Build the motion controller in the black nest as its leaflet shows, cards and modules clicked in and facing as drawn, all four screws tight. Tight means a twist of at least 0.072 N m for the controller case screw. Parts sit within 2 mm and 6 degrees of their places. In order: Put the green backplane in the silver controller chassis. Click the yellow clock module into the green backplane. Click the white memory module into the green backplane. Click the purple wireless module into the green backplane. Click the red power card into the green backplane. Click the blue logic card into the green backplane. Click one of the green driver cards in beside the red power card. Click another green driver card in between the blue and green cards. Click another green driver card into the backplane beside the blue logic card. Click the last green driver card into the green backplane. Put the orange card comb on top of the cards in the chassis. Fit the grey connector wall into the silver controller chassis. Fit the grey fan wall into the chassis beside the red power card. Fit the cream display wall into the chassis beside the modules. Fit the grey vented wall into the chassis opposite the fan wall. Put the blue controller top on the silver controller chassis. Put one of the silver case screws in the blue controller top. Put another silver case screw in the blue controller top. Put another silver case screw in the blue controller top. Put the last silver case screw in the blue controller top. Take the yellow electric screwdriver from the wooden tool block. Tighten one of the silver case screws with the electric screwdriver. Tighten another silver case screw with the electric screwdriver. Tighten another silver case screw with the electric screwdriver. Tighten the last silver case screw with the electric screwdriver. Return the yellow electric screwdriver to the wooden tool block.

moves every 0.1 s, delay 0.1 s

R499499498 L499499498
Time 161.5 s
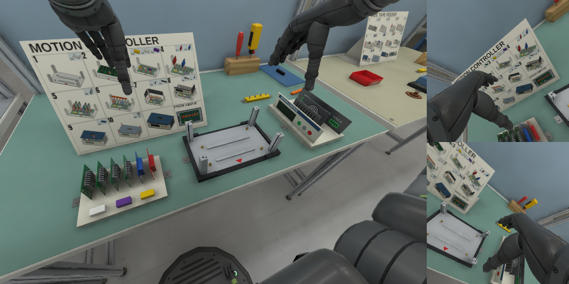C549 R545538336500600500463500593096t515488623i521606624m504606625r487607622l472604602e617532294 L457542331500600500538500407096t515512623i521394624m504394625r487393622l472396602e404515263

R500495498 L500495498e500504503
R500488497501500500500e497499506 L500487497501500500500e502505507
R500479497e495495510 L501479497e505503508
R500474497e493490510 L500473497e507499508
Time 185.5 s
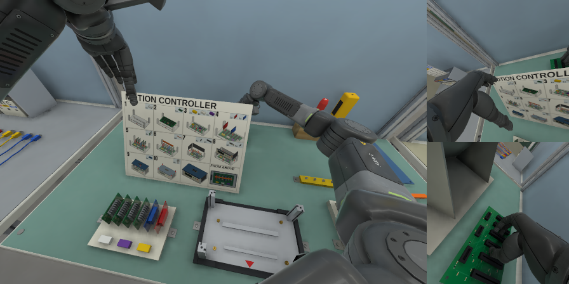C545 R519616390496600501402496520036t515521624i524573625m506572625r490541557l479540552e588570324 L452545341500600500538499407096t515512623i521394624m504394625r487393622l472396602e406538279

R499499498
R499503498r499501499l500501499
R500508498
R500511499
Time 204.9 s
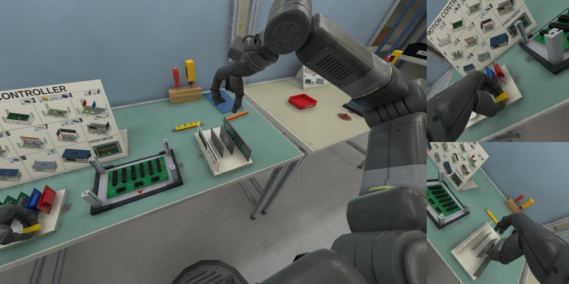C545 R511559349500600500433500574046t515516624i524577625m506578625r490540566l479540560e599543319 L378617285497600508539509409010t515468624i523443625m506443625r491460559l479460554e371555183

hold
Lt501484495i499507497m500508496r500499498l500499498
Li499507497
Lr500499499l500499499
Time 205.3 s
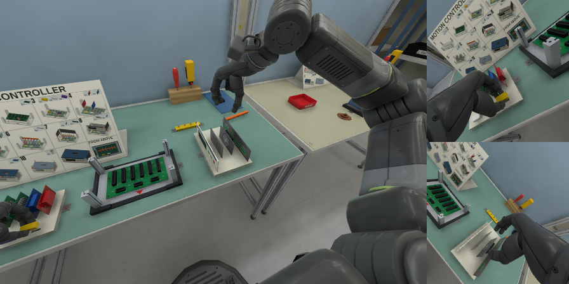C545 R511559349500600500433500574046t515516624i524577625m506578625r490540566l479540560e599543319 L378615285496600509539509408011t515468624i523442625m507443625r490459557l479459551e371555182

L501498500r499498499
L501491500
L504483502
L514475509499500500500
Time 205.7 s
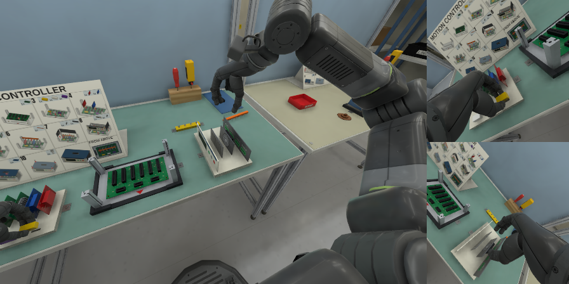C545 R511559349500600500433500574046t515516624i524577625m506578625r490540566l479540560e599543319 L379613285496600509539509408011t515468624i523442625m507442625r490457556l478458551e371555182

L526470518
L536469526498500499500
L543472529497500499500e488502555
L546473531496500499500
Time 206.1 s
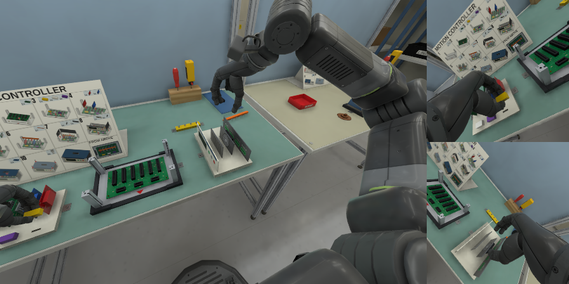C545 R511559349500600500433500574046t515516624i524577625m506578625r490540566l479540560e599543319 L390601293497600507539507408011t515468624i523442625m507442625r490457556l478458551e367557198

L547473532496501499500
L547475532496500498500t502482494i499508497m499509496
L547477532497500499500t501483494e507491569
L546489530497500499500t501484495i499507498m499508497e513492565
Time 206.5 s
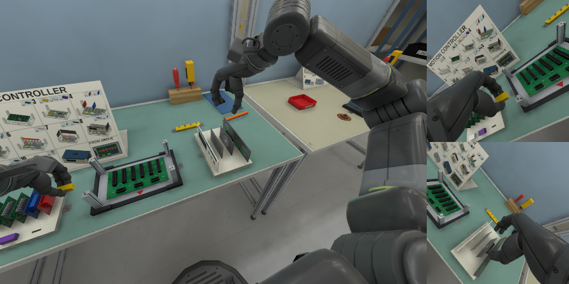C545 R511559349500600500433500574046t515516624i524577625m506578625r490540566l479540560e599543319 L409592306499600501538501408011t515468624i523442625m506443625r490457556l478458551e367555227

L541505526e516499555
L528525518498500499500m500508496e512511535
L514539509e506518515
L504545502t501483495i498508497m499509496e502521502
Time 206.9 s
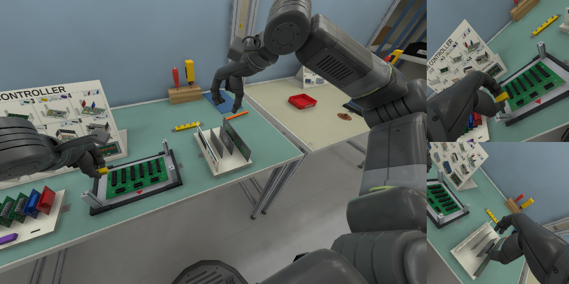C545 R511559349500600500433500574046t515516624i524577625m506578625r490540566l479540560e598543319 L424596315500600497538497408011t515468624i524442625m506442626r490457556l478458551e372558243

L501542498t502481493i498509496m499510495
L500533498t502478493i498510496m499511495
L500523499t501484495i499507497m500508496
L500510499
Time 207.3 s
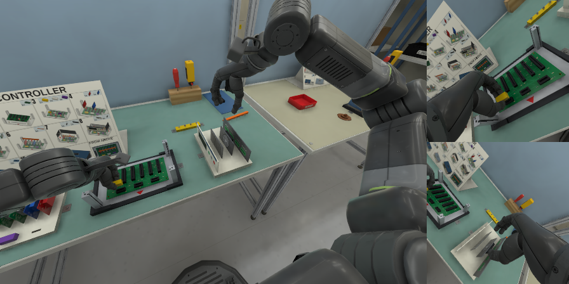C545 R511559349500600500433500574046t515516624i524577625m506578625r490540566l479540560e599543319 L425613316500600497538497408011t515468624i523442625m506443625r490457556l478458551e373565243

hold
L500499499
hold
hold
hold
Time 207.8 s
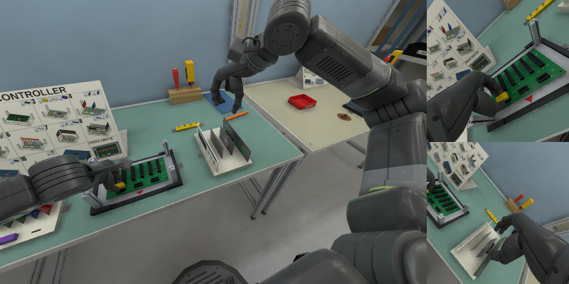C545 R511559349500600500433500574046t515516624i524577625m506578625r490540566l479540560e599543319 L425615315500600498538498408011t515468624i523442625m507442625r490457556l478458551e373566242

hold
L500498498
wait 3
L500501498501501501500
L500503497502502501500
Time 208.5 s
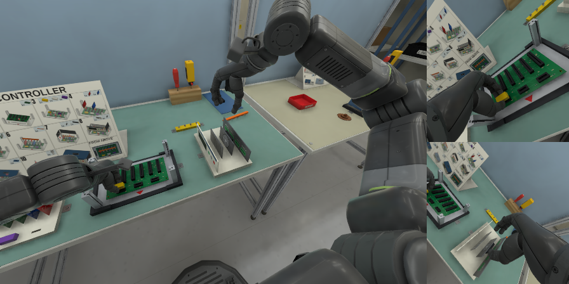C545 R511559349500600500433500574046t515516624i524577625m506578625r490540566l479540560e599543319 L425614315500600498538498407011t515468624i523442625m507442625r490457556l478458551e373566242

L500505497
L500505498
L500507499
L500510499t501482494i499509497m499509496
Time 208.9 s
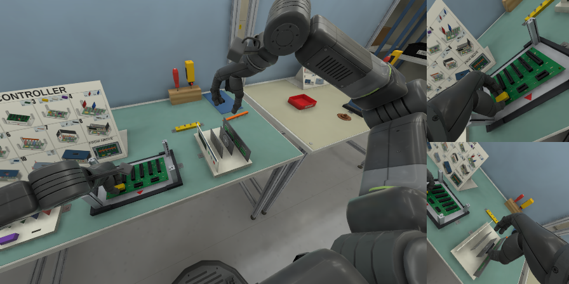C545 R511559349500600500433500574046t515516624i524577625m506578625r490540566l479540560e599543319 L424616315500600500537500407011t515468624i523442624m507442625r490457556l478458551e372567241

L500513498t502480493i499509497m499510495
L500513498t502477492i499510497m499511495
L500512498
Lt503477492i498509497
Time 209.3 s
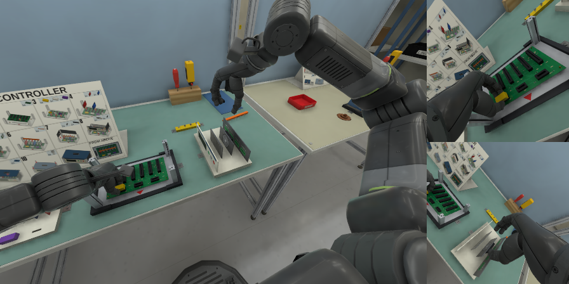C544 R511559349500600500433500574046t515516624i524577625m506578625r490540566l479540560e598543320 L424617316499600501537501407010t514468624i524443625m506442625r490457556l478458551e372568241

L500508498
L500505498
L500502499
L500499499
L500499498
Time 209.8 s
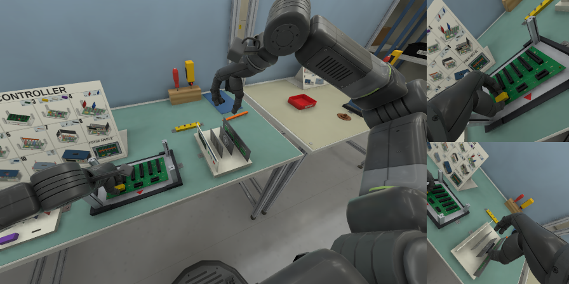C545 R511559349500600500433500574046t515516624i524577625m506578625r490540566l479540560e599543319 L424617315500600500537500407010t514468624i523443625m506442625r490457556l478458551e372567241

hold
hold
L500504499499500502500
L501508500498500504500
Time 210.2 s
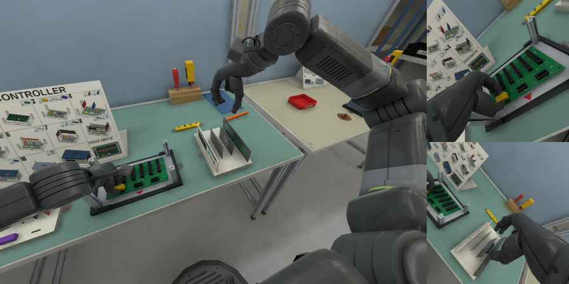C545 R511559349500600500433500574046t515516624i524577625m506578625r490540566l479540560e599543319 L425617315499600500537500407010t515468624i524442625m506442626r490457556l478458551e372567241

L501511500498500505500e504501510
L501513499498500504500
L500512499498500503500
hold
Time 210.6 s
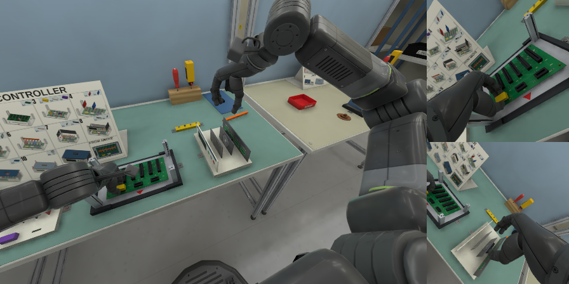C544 R511559349500600500433500574046t515516624i524577625m506578625r490540566l479540560e598543319 L424618316493600498537501407010t514468624i523443625m506442625r490457556l478458551e373567245

L499507498
L499504498
L499500499
L499497499
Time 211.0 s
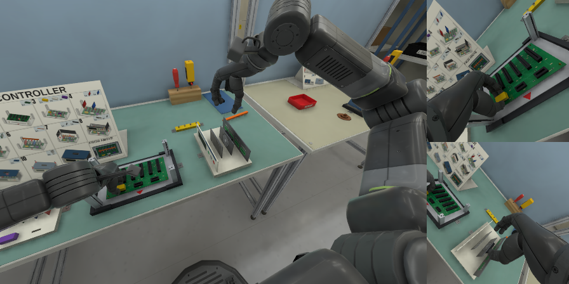C545 R511559349500600500433500574046t515516624i524577625m506578625r490540566l479540560e598543319 L425617315493600497537500407010t514468624i523442625m506442625r490457556l478458551e374566245

hold
Lt502481493i499508497m499510495
L500498499t502484495i499507498m499509496
hold
hold
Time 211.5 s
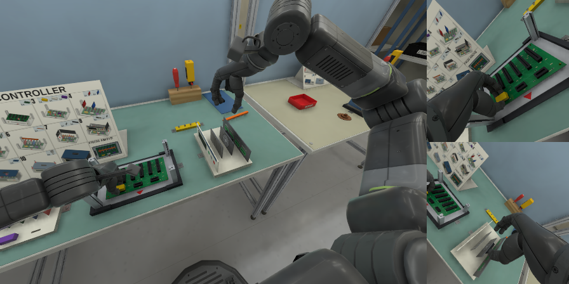C545 R511559349500600500433500574046t515516624i524577625m506578625r490540566l479540560e599543319 L425617315493600497537500407011t515468624i524442625m506442626r490457556l478458551e374566245

Lt501492498i499504499m500505498
Lt500499500i500500499m501500500
Lt500501500i500499500m500499500
Lt500501500i500498500m500498500
Lt500502500i500498500m499498500
Li500497500m500497500
Lt500504500i500495500m500494500r500501504l500501503
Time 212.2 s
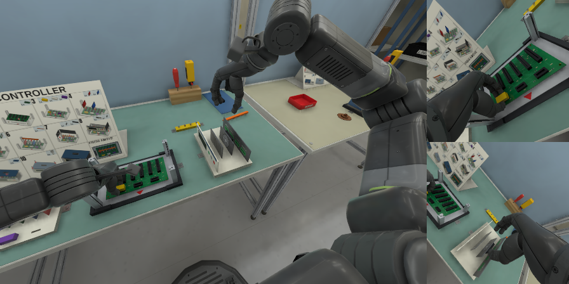C545 R511559349500600500433500574046t515516624i524577625m506578625r490540566l479540560e599543319 L425617315493600497537500407017t515471625i524439625m506439626r490457556l478458551e374566245

Lt500502499m500495499
Li500497500r500503504l501502506
Lt500499500r500501505
L500494499r500501505l500500503
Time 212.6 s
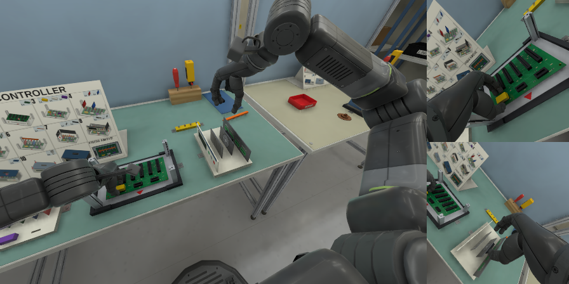C545 R511559349500600500433500574046t515516624i524577625m506578625r490540566l479540560e599543319 L425617315493600497537500407024t515473624i524435625m506434625r490460561l479461557e374566245

L500485499r500500504l500500502
L500474499
L500465498
L499460498r500500501l501500501e498479501
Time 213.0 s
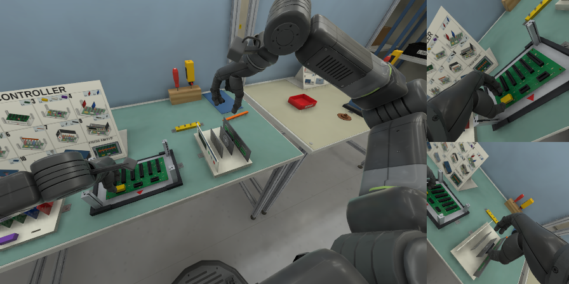C545 R511559349500600500433500574046t515516624i524577625m506578625r490540566l479540560e599543319 L425607315493600497537500407023t515472624i524434625m506434625r490460565l478461559e374562245

L496459497e498477499
L490462494t501497500i500501500
L482467488501500500500t501493498i499503499m500503499r500500499l500500499
L470477481t500498500i500501500m500501500r500499500l500501500
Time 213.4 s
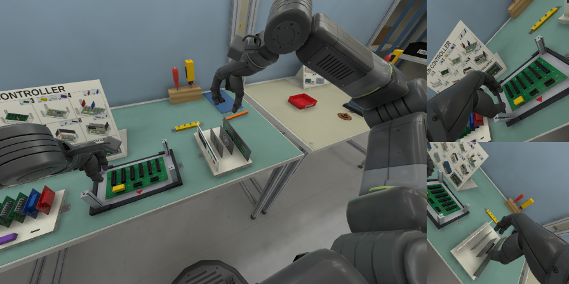C545 R511559349500600500433500574046t515516624i524577625m506578625r490540566l479540560e598543319 L421592312493600497537500407019t515469624i524436625m506434625r490460566l479460559e371554241

L456490474502500499500t500502500r500500501
L446503468502499499500r500500501l500500501
R499499498 L444510466503499499500
L443513465503500499500
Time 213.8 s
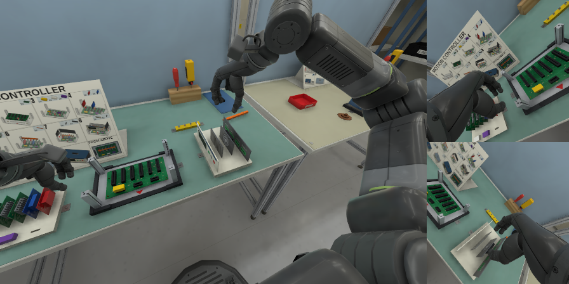C545 R511559349500600500433500574046t515516624i524577625m506578625r490540566l479540560e599543319 L401591301494600501537503407021t515471624i524435625m506435625r490460566l479461560e366555215

L443514466503500499500
L443514466503500499500
L443513467503500499500
L444514467503499499500
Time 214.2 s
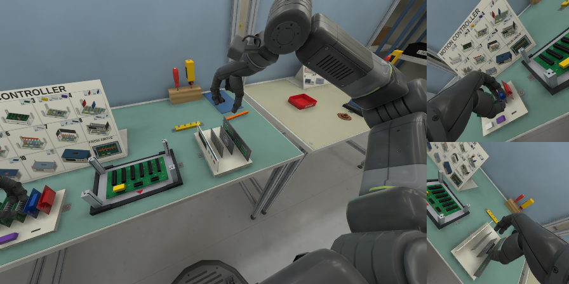C545 R511559349500600500433500574046t515516624i524577625m506578625r490540566l479540560e599543319 L377597288496600505537506407021t515471624i524436625m506435625r490460566l479461560e370555185

L445516468
L450521471502499500500e514495469
L460528477502500500500e510498480
L474530485502500500500
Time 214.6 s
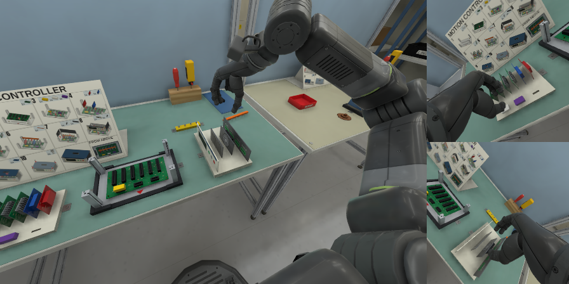C544 R511559349500600500433500574046t515516624i524577625m506578625r490540566l479540560e599543319 L356607276496600508538509408021t515471624i524436625m506435625r490460566l479461560e376553172

L488527493
L498518498
hold
L501501501
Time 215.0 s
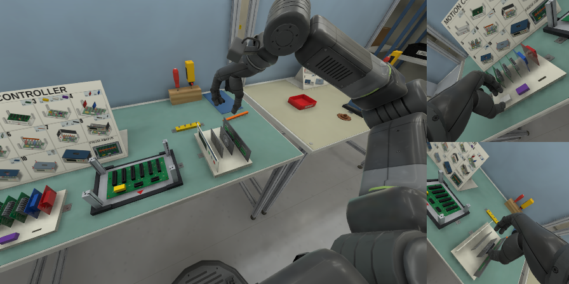C544 R511559349500600500433500574046t515516624i524577625m506578625r490540566l479540560e599543319 L353615274496600509538510408021t515471624i524436625m506435625r490460566l479461560e376553172

hold
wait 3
L501499501
L501499502
hold
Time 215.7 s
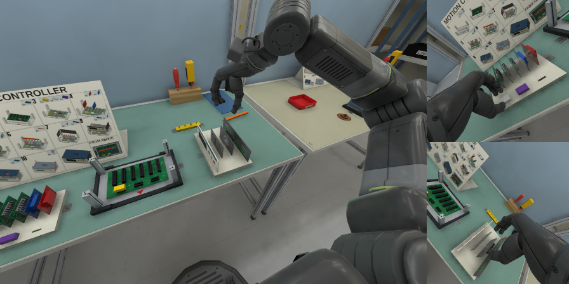C544 R511559349500600500433500574046t515516624i524577625m506578625r490540566l479540560e599543319 L353615274496600509538510408021t515471624i524436625m506435625r490460566l479461560e376553172

hold
hold
L501505500
L501510500
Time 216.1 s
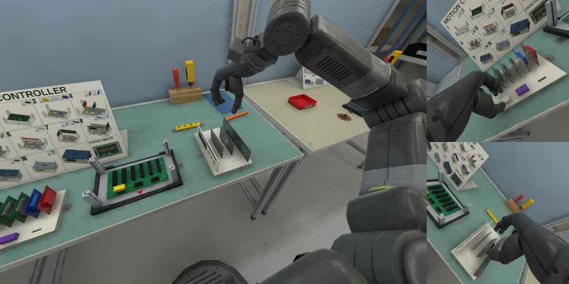C544 R511559349500600500433500574046t515516624i524577625m506578625r490540566l479540560e599543319 L353616275496600509538510408021t515471624i524436625m506435625r490460566l479461560e376553172

L501513500
L501511500
L501507500
Li500499500
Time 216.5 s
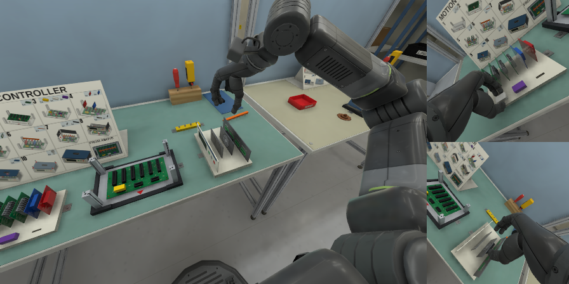C544 R511559349500600500433500574046t515516624i524577625m506578625r490540566l479540560e599543319 L353620274496600509538510408021t515471624i524436625m506435625r490460566l479461560e375553173

hold
Lt500498500i500502500m500502500
Lt500496500i500504500m500504500
Li500504500m500504500
Lt500496500i500505500m500504500
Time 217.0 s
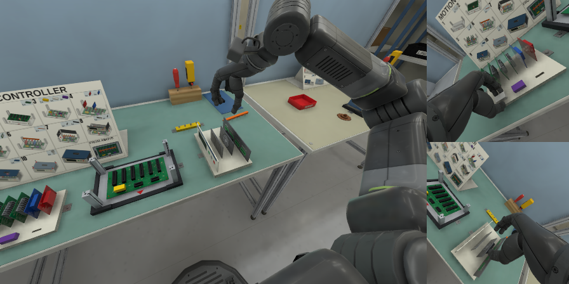C544 R511559349500600500433500574046t515516624i524577625m506578625r490540566l479540560e599543319 L353621274496600509538510408016t515469624i524438625m506438625r490460566l479461560e375553173

Lt500501500i500499500m500505500
Lt500497499i500501499m500501499
Lt501490497i499504498m500503498r500500498l500500498
Lt502481494i498509497m500506496r500500497l501500497
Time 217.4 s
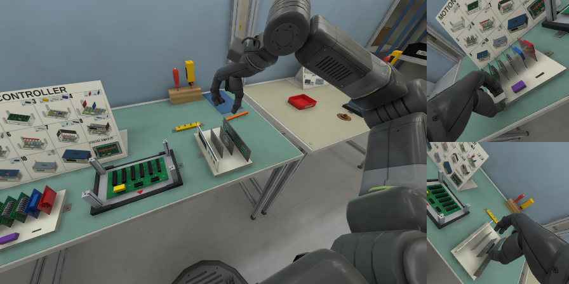C544 R511559349500600500433500574046t515516624i524577625m506578625r490540566l479540560e599543319 L353621274496600509538510408015t515470624i524439625m506440625r490460566l478461560e375553173

Lt502477492i498511497m500509496r500500497
Lr500500497l501499497
L500499501t502477491r500500497
L500494501r500500497l500500498
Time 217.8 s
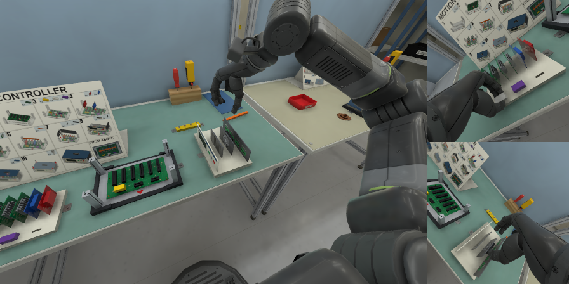C544 R511559349500600500433500574046t515516624i524577625m506578625r490540566l479540560e599543319 L353620274496600509538510408012t515469624i523442625m506442624r490460562l479460556e375553173

L501489501r500500497l500500498
L501486500t502479493l500500498
L501486500t503480493i498510496m499509496r500499497l500499498
L500491500
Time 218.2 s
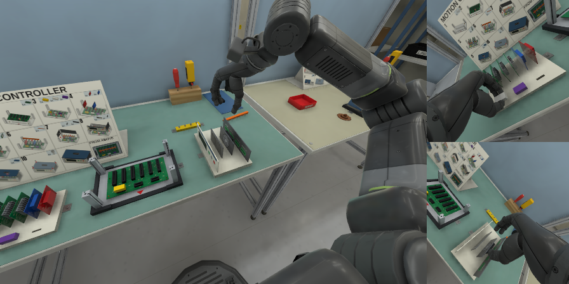C544 R511559349500600500433500574046t515516624i524577625m506578625r490540566l479540560e599543319 L353617274496600509538510408011t515466624i524441625m506440624r490460559l479460553e376552172

hold
L500499500r500499499l500499498
hold
hold
L502491501i499511496r499499499
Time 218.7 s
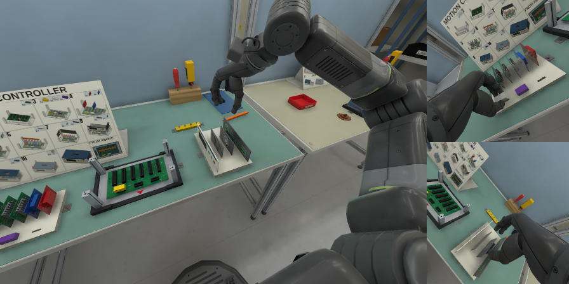C544 R511559349500600500433500574046t515516624i524577625m506578625r490540566l479540560e599543319 L353615274496600509538510408011t515466624i523441625m506440624r490458557l478458551e376552172

L505482503
L517476510
L531475517499500499500
L543477524
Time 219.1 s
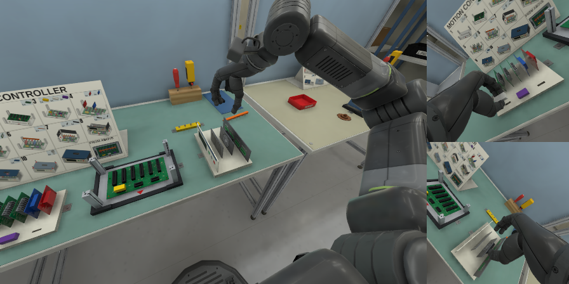C544 R511559349500600500433500574046t515516624i524577625m506578625r490540566l479540560e599543319 L358608277496600509538510408011t515466624i524441625m506440624r490458556l478458551e375553174

L550480528498500500500
L553483530498500500500
L553483530498500499500
L553484529
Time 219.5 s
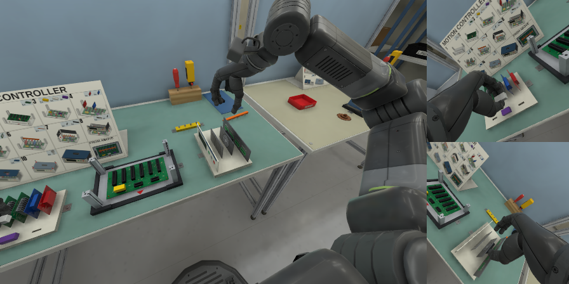C544 R511559349500600500433500574046t515516624i524577625m506578625r490540566l479540560e599543319 L378600288497600506538507408010t515466624i524441625m506440624r489458556l478458551e369555188

L553484529499500499500e488502556
L553484529498500499500
L553483529
L554484529498500499500
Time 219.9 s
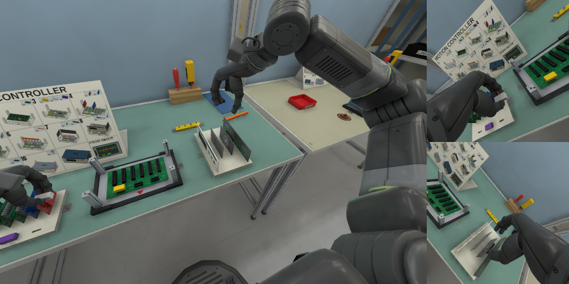C545 R511559349500600500433500574046t515516624i524577625m506578625r490540566l479540560e599543319 L400594300498600504539505408010t515466624i524441625m506440624r489458556l478458551e366556213

L554484529e509493571
L554485529499500499500e516489570
L552487528499500499500
L549499526499501499500
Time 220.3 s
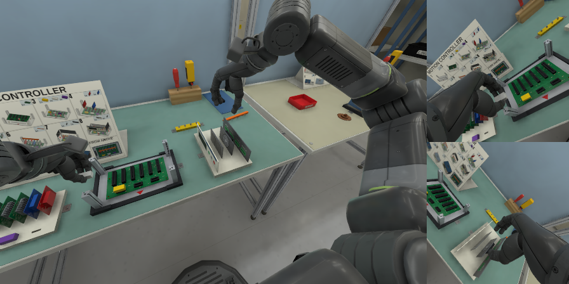C545 R511559349500600500433500574046t515516624i524577625m506578625r490540566l479540560e599543319 L422588312500600503539502408010t515466624i524441625m506440624r489458556l478458551e372552242

L543514522499501499500
L529531514
L515542507e509519514
L505546502
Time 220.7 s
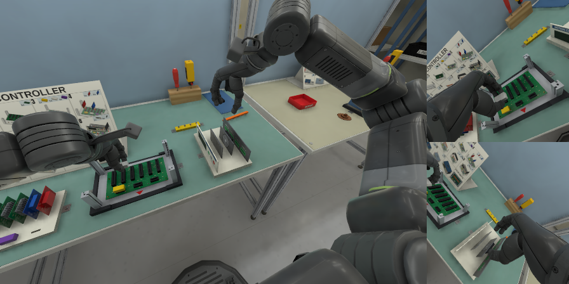C545 R511560349500600500433500574046t515516624i524577625m506578625r490540566l479540560e598543319 L437596320500600501538500408011t515466624i524441625m506440624r489458556l478458551e379557256

L501543499
L500534498500500500500
L499522499
L500511499
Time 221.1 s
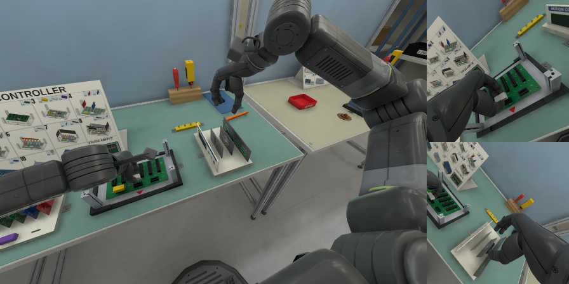C545 R511559349500600500433500574046t515516624i524577625m506578625r490540566l479540560e599543319 L438612320500600500538500408010t515466624i524441625m506440624r489458556l478458551e380565255

hold
hold
Lt502481493i498511495r500499499
hold
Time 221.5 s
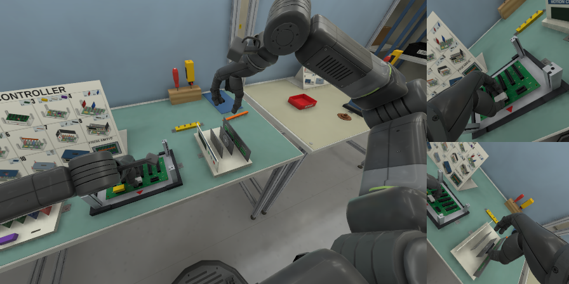C545 R511559349500600500433500574046t515516624i524577625m506578625r490540566l479540560e598543319 L438614320500600501538500408010t515466624i524441625m506440624r489458556l478458551e380566255

hold
hold
L499499498
hold
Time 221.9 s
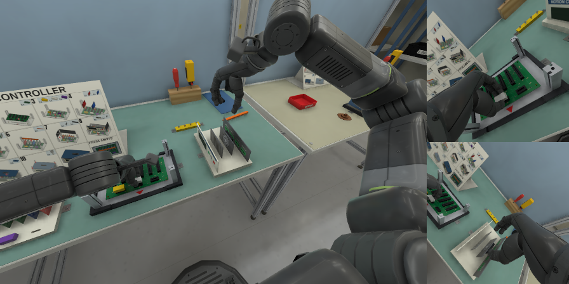C545 R511559349500600500433500574046t515516624i524577625m506578625r490540566l479540560e598543319 L438614320500600501538500408010t515466624i524441624m506440624r490457556l478458550e380566255

L499499498
hold
hold
hold
L500501498501499500500
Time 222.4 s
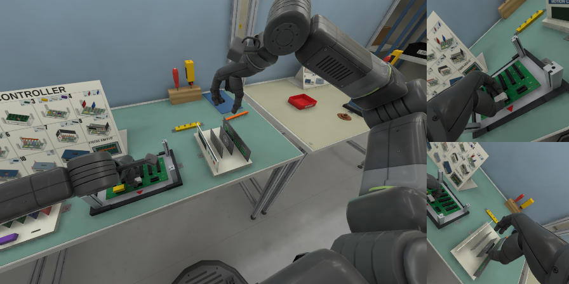C545 R511559349500600500433500574046t515516624i524577625m506578625r490540566l479540560e599543319 L438614320500600501538500408010t515466624i524441624m506440624r490457556l478458550e379566255

L500503498501498500500
L500505498501498500500
L500506499
L500507499
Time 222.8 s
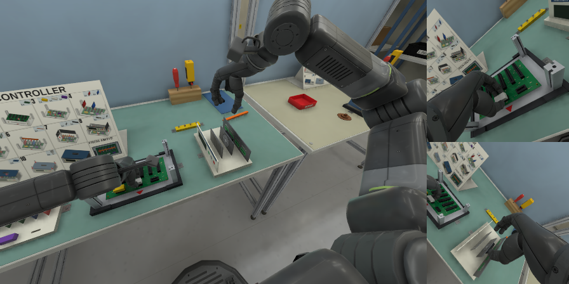C545 R511559349500600500433500574046t515516624i524577625m506578625r490540566l479540560e598543319 L438616320500600502540502409010t515466624i524441624m506440624r490457556l478458550e380567255

L500510499
L500512499
L500513499t504481494
L499511499
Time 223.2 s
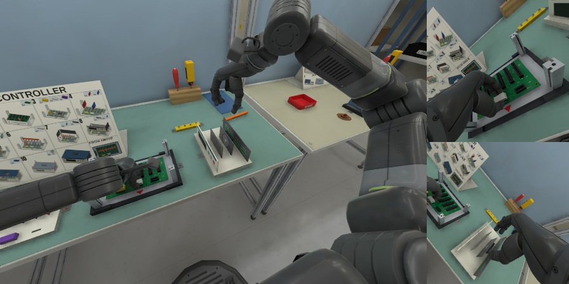C544 R511559349500600500433500574046t515516624i524577625m506578625r490540566l479540560e598543319 L438618321500600503540503409010t514467623i524442624m506441624r490457556l478458550e380568255

Lt503479493i498509498e500500500
L499506498
L499503498
L499500498
